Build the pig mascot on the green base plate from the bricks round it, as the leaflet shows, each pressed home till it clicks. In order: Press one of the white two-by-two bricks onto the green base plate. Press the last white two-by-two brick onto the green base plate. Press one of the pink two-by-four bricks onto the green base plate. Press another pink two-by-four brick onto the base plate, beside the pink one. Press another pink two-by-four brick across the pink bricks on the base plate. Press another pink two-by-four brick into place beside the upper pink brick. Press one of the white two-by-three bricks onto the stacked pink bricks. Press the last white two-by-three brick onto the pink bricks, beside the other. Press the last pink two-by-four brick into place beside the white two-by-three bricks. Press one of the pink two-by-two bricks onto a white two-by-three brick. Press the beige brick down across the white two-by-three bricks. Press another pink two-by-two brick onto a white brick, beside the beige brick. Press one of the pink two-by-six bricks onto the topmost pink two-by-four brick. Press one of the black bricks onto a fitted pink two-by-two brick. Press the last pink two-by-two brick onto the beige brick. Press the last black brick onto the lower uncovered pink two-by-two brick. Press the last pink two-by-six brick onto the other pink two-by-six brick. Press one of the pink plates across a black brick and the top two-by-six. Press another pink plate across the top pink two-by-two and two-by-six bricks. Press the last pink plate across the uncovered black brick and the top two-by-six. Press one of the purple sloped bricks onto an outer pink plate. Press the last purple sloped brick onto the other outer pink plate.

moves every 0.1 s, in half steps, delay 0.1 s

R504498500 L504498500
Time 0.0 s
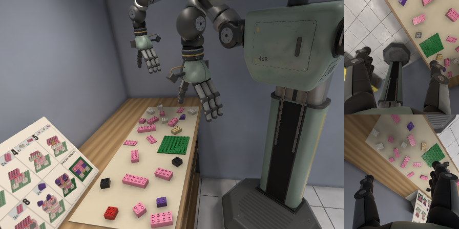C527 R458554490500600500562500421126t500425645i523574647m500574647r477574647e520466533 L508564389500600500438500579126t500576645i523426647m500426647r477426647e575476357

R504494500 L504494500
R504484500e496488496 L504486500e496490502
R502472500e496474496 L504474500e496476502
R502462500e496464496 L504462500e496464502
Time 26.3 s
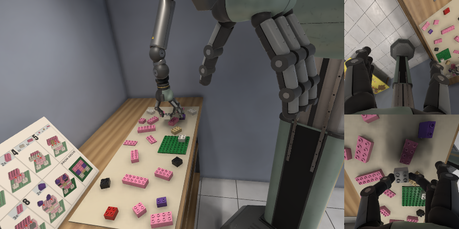C527 R477615475500600500599500486027t500477645i523579645m500521646r477578645e497475502 L521523319500600500437500578126t500576645i523426647m500426647r477426647e585432284

R531502397500504500500
R531506395500506500500
R531508395500506500500
R529510397500504500500
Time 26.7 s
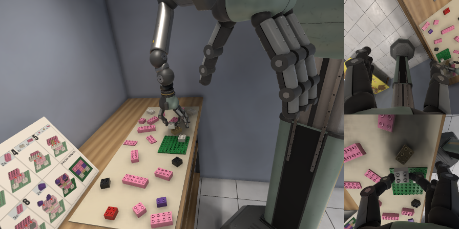C527 R483616453500600500598500483027t500477645i523579645m500521646r477578645e493486500 L521523319500600500437500578126t500576645i523426647m500426647r477426647e585432284

R529516403500504500500
R525520415500504500500
R518524441
R513526464500502500500
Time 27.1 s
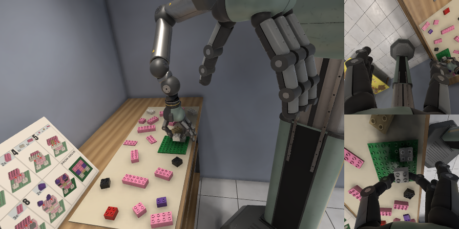C527 R488619432500600500598500479027t500477645i523579645m500521646r477578645e488504493 L521523319500600500437500578126t500576645i523426647m500426647r477426647e585432284

R507524484
R506518498
R504510502
hold
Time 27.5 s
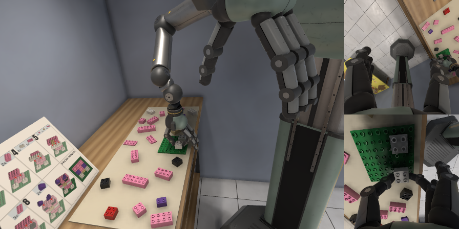C527 R490625427500600500598500479027t500477645i523579645m500521646r477578645e488511489 L521523319500600500437500578126t500576645i523426647m500426647r477426647e585432284

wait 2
Rt500516494i500502499m500476490r500504499
Rt500526488i500503498m500461479r500504498
Rt500532484i500501499m500455472r500502499
Ri500499500r500499500
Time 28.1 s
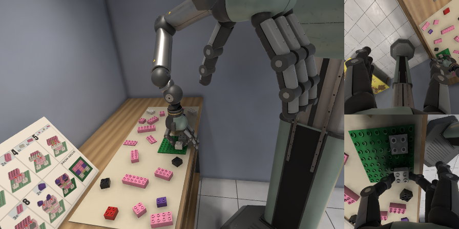C527 R490625427500600500598500479025t500478644i523580644m500521646r477581644e488511489 L521523319500600500437500578126t500576645i523426647m500426647r477426647e585432284

Ri500498501r500498501
Ri500498501r500498501
Rr500498501
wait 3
R502500502500500498500
R502502502500500496500
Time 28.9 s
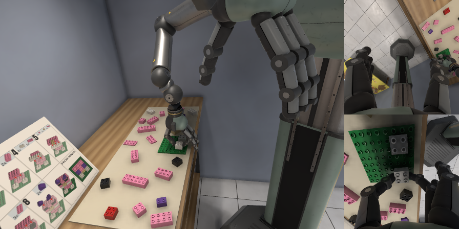C527 R490625427500600500598500479024t500478644i523579645m500520646r477579645e488511489 L521523319500600500437500578126t500576645i523426647m500426647r477426647e585432284

R502502502
R502504500
R502506500
R504508500
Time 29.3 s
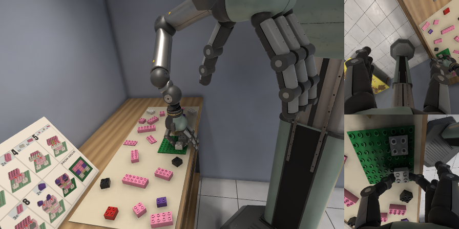C527 R490626427502600500598498479024t500478644i523579645m500520646r477578645e488511489 L521523319500600500437500578126t500576645i523426647m500426647r477426647e585432284

R504510500
R504514500
R504518502
hold
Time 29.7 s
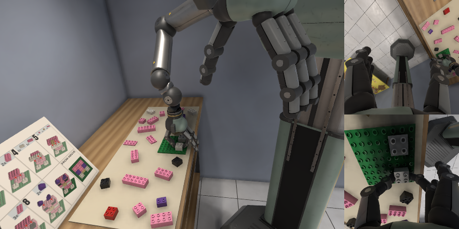C527 R490628427502600500598498479024t500479644i523579645m500521646r477578645e488512489 L521523319500600500437500578126t500576645i523426647m500426647r477426647e585432284

hold
R504510500t500523490m500464482
R504506500t500508497m500486496
R504502500t500499500m500500501
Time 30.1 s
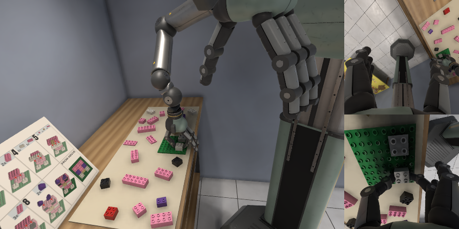C527 R490628427501600500598498479025t500479643i523579645m500521646r477578645e488512489 L521523319500600500437500578126t500576645i523426647m500426647r477426647e585432284

R504498500
Rm500501500
R504494500t500500499
R504482500t500498500m500502499
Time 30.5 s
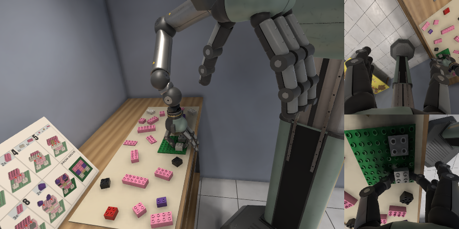C527 R490628427502600500598498479029t500477644i523579645m500523647r477578645e488512489 L521523319500600500437500578126t500576645i523426647m500426647r477426647e585432284

R502470502t500493500i500508496m500507499r500508496
R500462506500500502500t500487501i500514492m500512500r500514492
R499456516500502502500t500486501i500514492m500513500r500514492
R497458538500506502500i500513491m500508501r500513491
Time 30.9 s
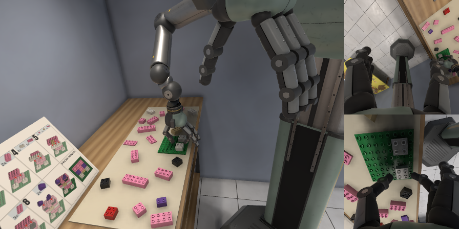C527 R490621428501600500598499478044t500469644i523587640m500531646r477587640e488508491 L521523319500600500437500578126t500576645i523426647m500426647r477426647e585432284

R492462564500508500500i500511492r500511492
R491470584500510500500i500509493r500509493
R491476594500512502500
R489484596500514502500i500503497r500503497
